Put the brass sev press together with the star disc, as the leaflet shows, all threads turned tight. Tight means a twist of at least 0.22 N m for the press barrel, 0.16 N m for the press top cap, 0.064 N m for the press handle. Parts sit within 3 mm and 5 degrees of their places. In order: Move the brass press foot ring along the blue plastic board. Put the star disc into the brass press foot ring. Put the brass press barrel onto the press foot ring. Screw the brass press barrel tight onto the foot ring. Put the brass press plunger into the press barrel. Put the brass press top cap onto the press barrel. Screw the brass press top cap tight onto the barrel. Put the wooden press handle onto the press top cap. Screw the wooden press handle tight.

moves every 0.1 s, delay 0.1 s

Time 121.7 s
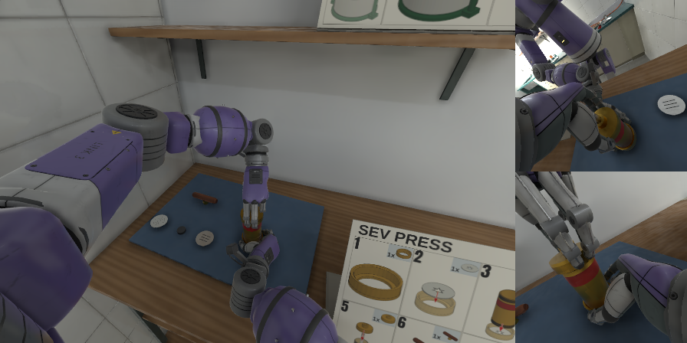C536 R497636350459556572587500549040t515510624i515584626m507545562r490543555e544594250 L496610351501600500510500600058t516491624i525417625m506417625r490457556e449540330

L500501501501542501500t500479498
L500501501500528501500
L500501501500513501500
hold
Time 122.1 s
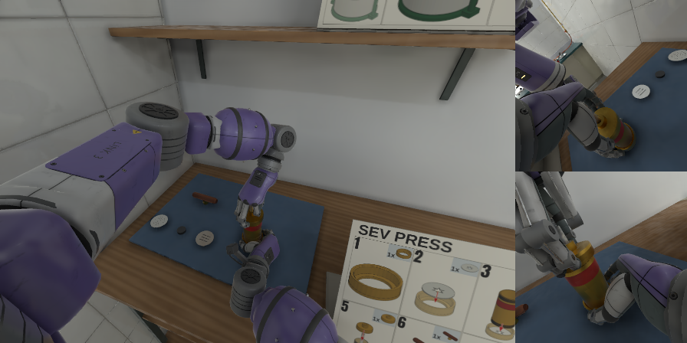C536 R497636350459556572587499549040t515510624i515584626m507545562r490543555e544594250 L496610351500600500559500581058t515491624i525417625m506417625r490457556e458540331

hold
L500500500500500500500
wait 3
L500499500
hold
hold
Lt503479498i498511499
Lt503480498i498510499
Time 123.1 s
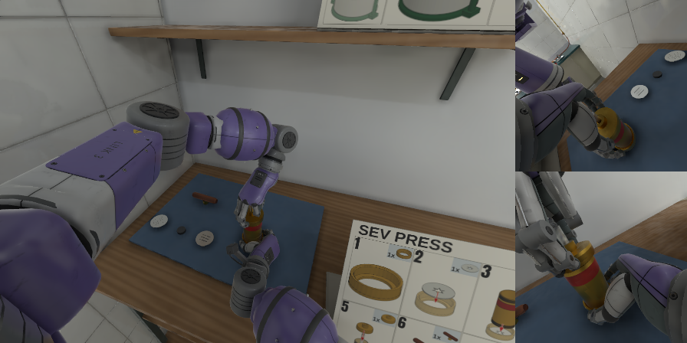C536 R497636350459556572587499549040t515510624i515584626m507545562r490543555e544594250 L496610351500600500559500581059t515491624i524417625m506417625r490457556e458540330

L500501500500499500500t501490500i499505500m500505499
L499502500500497500500t499500500i501500500m500499500
L499502501500494500500t499501500i501499500
L499501501500491500500t500501500i500498500m500498500
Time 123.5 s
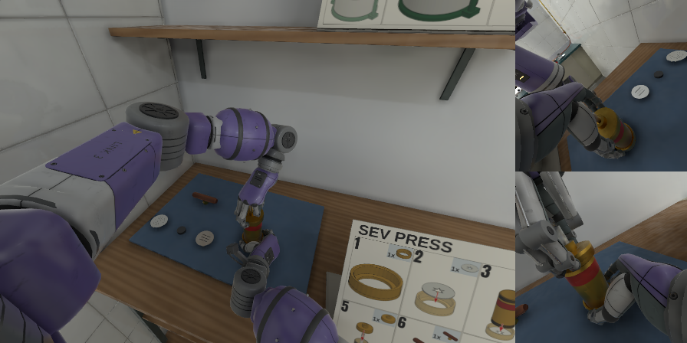C536 R497636350459556572587499549040t515510624i515584626m507545562r490543555e544594250 L496610351500600500555500583062t514493624i525416625m506416625r490457556e457540331

L500501500500479500500t501501500i500498500m500498500
L500501500500462500500t501503500i500497500m500497500
L499501500500450500500t501506500i500493500m500494500r500502504e474503498
L499500500500446500500t501504500r500503506
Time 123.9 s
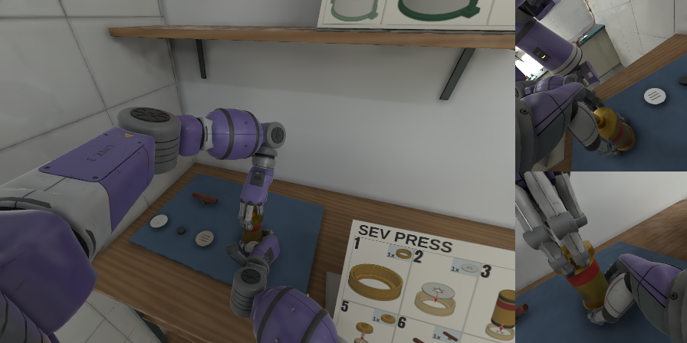C536 R497636350459556572587500549040t515510624i515584626m507545562r490543555e544594250 L496611351500600500520500598067t515495624i525413625m506413625r490457556e454542330

L500499500500446499500i499497500r500503507
L500500500500446499500r500501506e453498490
L500499500500447499500
L500499500500447499500
